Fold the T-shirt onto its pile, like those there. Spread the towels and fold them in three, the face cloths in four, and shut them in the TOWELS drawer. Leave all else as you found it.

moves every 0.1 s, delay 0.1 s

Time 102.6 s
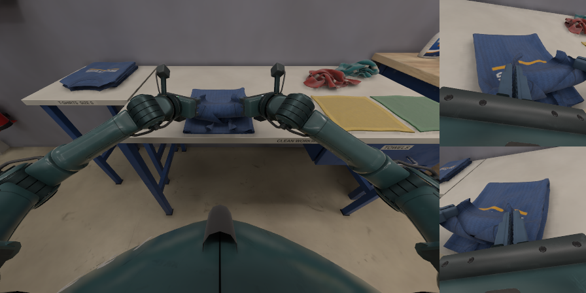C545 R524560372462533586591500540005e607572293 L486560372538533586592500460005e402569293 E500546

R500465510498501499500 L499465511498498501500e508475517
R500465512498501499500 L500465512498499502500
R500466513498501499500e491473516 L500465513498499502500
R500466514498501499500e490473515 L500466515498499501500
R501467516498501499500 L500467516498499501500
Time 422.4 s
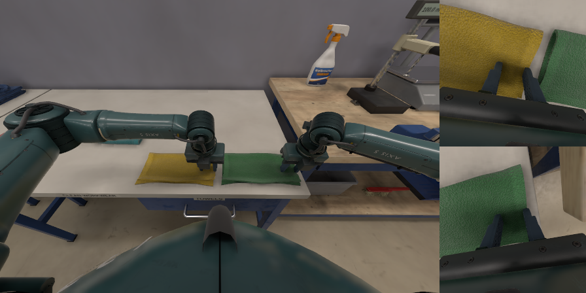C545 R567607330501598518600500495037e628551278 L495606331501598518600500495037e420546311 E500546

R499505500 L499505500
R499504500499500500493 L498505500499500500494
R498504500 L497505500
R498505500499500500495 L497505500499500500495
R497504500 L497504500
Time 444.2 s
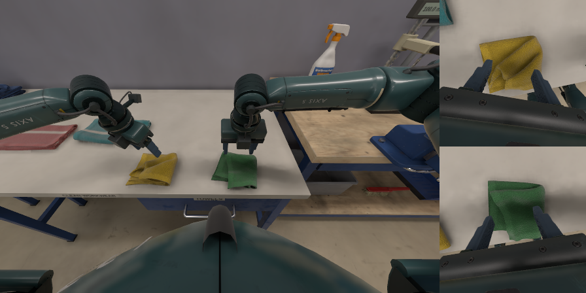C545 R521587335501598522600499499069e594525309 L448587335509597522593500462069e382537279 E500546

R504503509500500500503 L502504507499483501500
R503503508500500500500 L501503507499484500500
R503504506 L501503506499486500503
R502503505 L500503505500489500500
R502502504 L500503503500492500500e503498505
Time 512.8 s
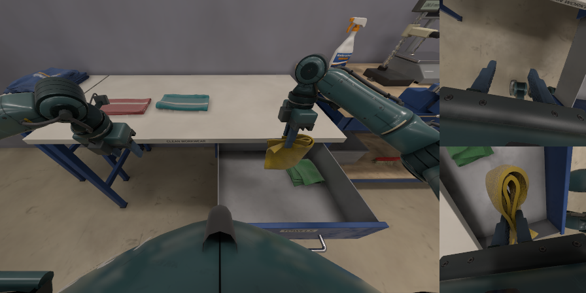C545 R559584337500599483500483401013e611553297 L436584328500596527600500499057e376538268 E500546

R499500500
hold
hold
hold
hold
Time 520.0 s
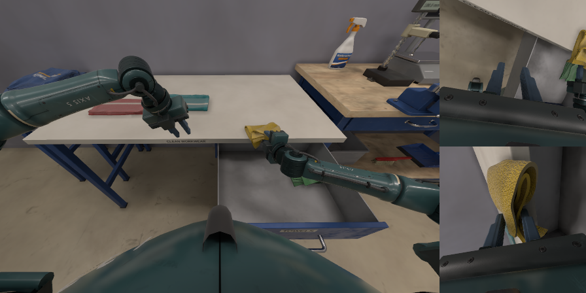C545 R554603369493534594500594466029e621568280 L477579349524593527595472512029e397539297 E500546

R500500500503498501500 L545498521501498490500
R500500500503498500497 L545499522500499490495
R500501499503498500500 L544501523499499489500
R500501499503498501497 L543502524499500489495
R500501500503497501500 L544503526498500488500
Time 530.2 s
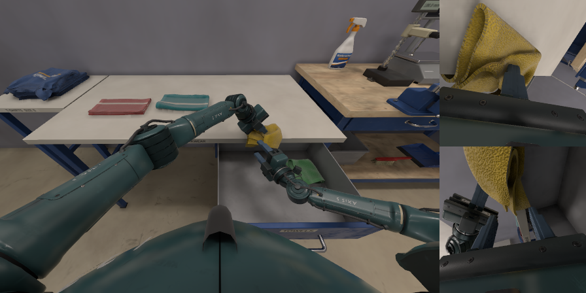C545 R544608358462508592500600491056e623576268 L555603378566572521569431523000e469558311 E500546

R501497514500502500500
R500498516
R500500516e495500510
R499500514500501500500e495499510
R499500512
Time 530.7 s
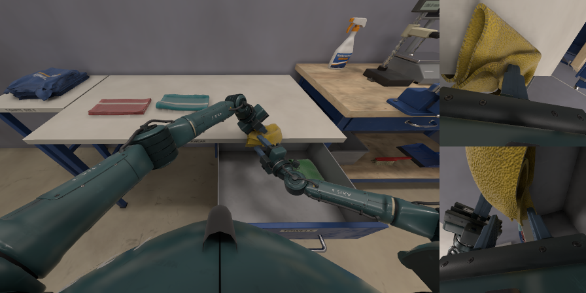C545 R545607365464508593500600491050e621576272 L555603378566572521569431523000e469558311 E500546

R498500510
R499500508500500500481
hold
R500499502500500500460
R500498501500500500464
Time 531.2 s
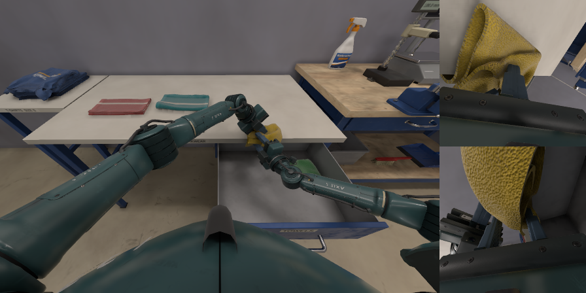C545 R544607370465508593499600492037e619576275 L555603378566572521568431523000e469558311 E500546

R500498500
hold
hold
R500499501 L500502500500501501500
hold
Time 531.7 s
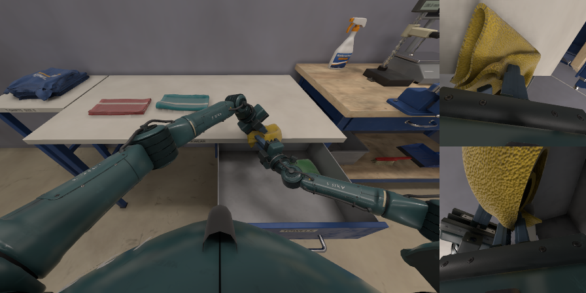C545 R544606370465508593499600491008e619576275 L555603378566572521568431523000e469558311 E500546

L500501500500500500500
R500500500
hold
hold
L500501501
L500501502501499501500
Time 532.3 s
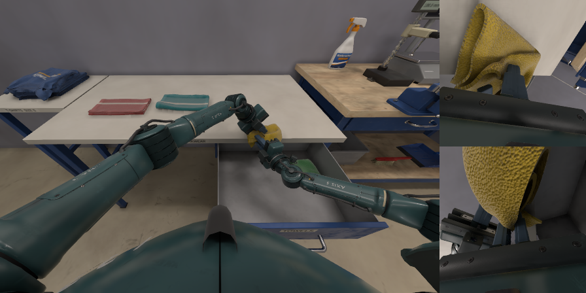C545 R544606370465508593499600491008e619576275 L555603378566572521569431522000e469558311 E500546

L500502504501498501500
L499501506502497501500
L499501507502497501500
L498501508502497501500
L498501508502496501500
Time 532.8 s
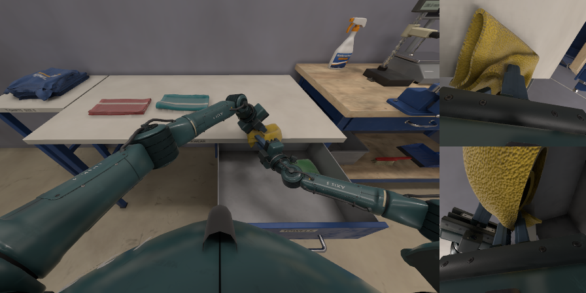C545 R544606370465508593499600491008e619576275 L554603380565572524569431523000e470557311 E500546

L498501508502496501500
L498501509502496500500
L499501508502497500500
L499501508502497501500
L498501508502496501500
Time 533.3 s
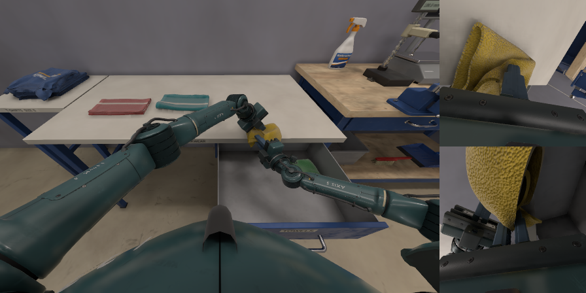C545 R544606370465508593499600491008e619576275 L554603384563572530568431525000e471557310 E500546

L498501508502496501500
L499501507502497501500
L500501505501498501500
L499500504501498501500
hold
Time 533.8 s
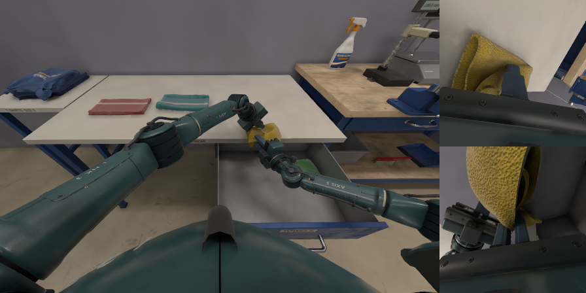C545 R544606370465508593499600491008e619576275 L553603387560572535568431526000e473555310 E500546

hold
L500501501
hold
hold
L499498501
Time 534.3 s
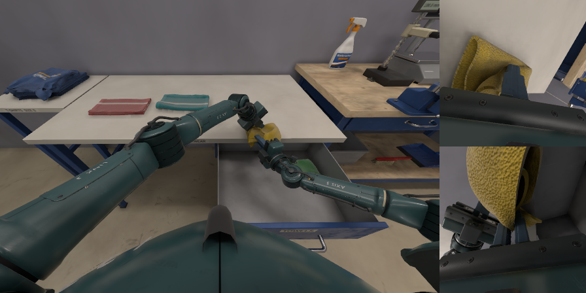C545 R544606370465508593499600492008e619576275 L553603388559572537568431527000e473555310 E500546

L498494503
L497490503499501499500
L498486501
L497484498499503499500
L497483494498505499500
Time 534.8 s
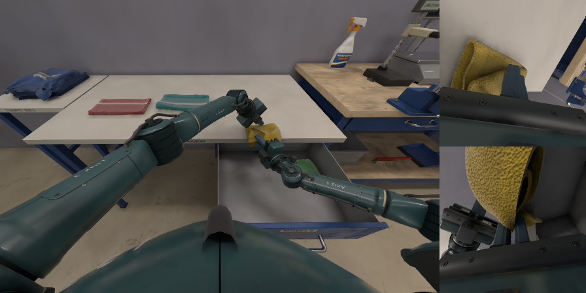C545 R544606370465508593500600492008e619576275 L552599389560572535567431527000e472553310 E500546

L497486489498507499500
L498490484498507499500
L500496482497506498500
L502501484496505498500
L503504487496504499500
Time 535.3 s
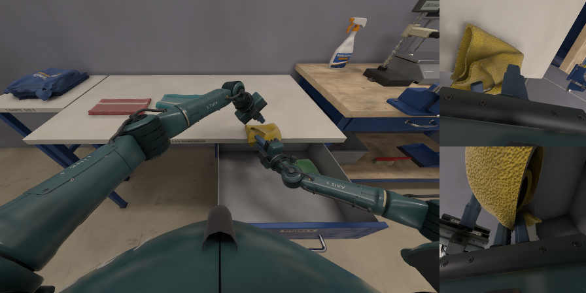C545 R544606370465508593500600492008e619576275 L551592382565572526568430522000e464553313 E500546

L502504491
L501502496499501500500
L500501499
hold
hold
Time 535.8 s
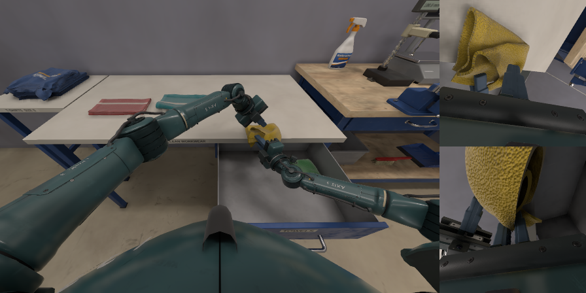C545 R544606370465508593500600492008e619576275 L552594378566572521569431522000e463554313 E500546

L500502500
L501504499
L502507498
L502508498
L501510498
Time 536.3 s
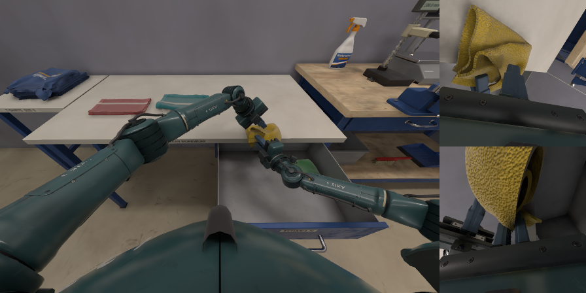C545 R544606370465508593500600492008e619576275 L552596378566572521569431522000e463555313 E500546

L502510498
L502510497
L502509497499500500500
L501508498
L501505499
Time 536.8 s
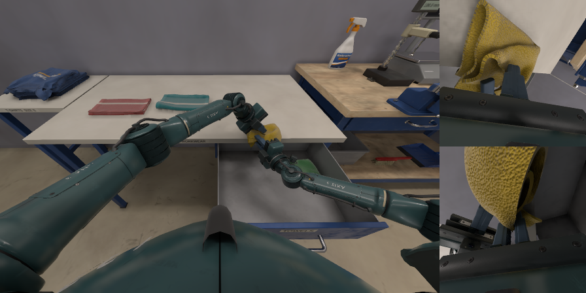C545 R544606370465508593499600491008e619576275 L553601377566572520569431522000e464558312 E500546

hold
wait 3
L501501500
L501502500
hold
L500501500
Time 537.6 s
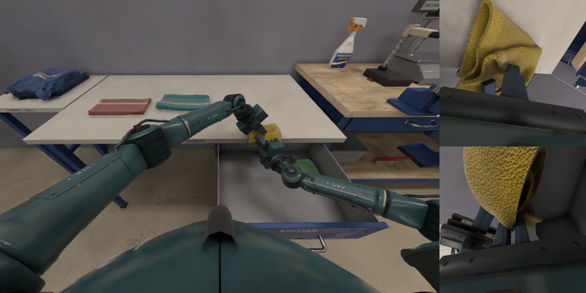C545 R544606370465508593499600491008e619576275 L553602377566572520569431522000e465558311 E500546

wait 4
L499502501501499500500
L499501503501498501500
L498501505501498501500
L497501506501498501500
L496502508502498501500
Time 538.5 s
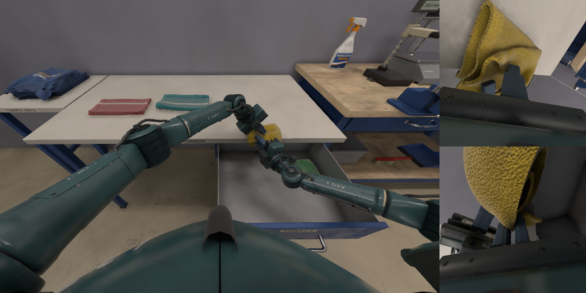C545 R544606370465508593499600491008e619576275 L553602377565572522569431523000e464558312 E500546

L496501509502497501500
L497501508502497501500
L496501508502497501500
L496501508
L496500508502498501500
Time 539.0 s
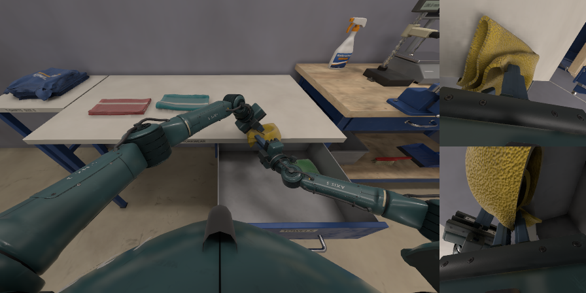C545 R544606370465508593499600491008e619576275 L551602381564572527568431524000e465558312 E500546

L497500507502497501500
L497501507502497501500
L497501508501497501500
L498501507501497501500
L497501507502498501500
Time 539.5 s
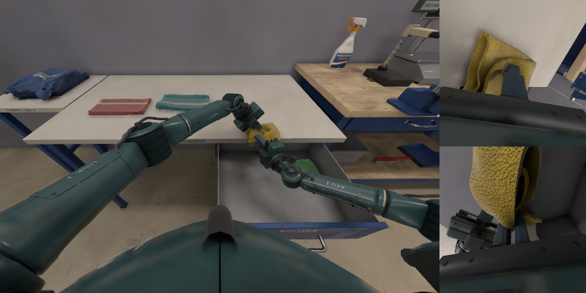C545 R544606370465508593499600491008e619576275 L550602385561572532568431525000e466557312 E500546

L497501507502498501500
L497501507502497501500
L497501507
L497500507501498501500
L498500506501498501500
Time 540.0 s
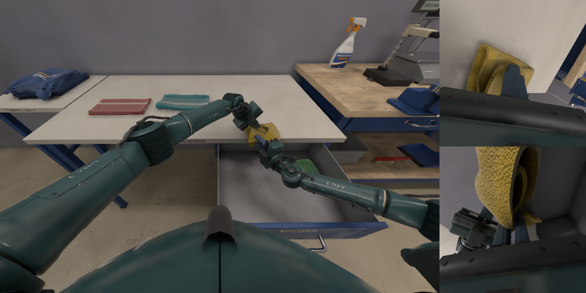C545 R544606370465508593499600492008e619576275 L548602388559572536568432526000e467556312 E500546

L499501504
L499501503501499500500
hold
hold
hold
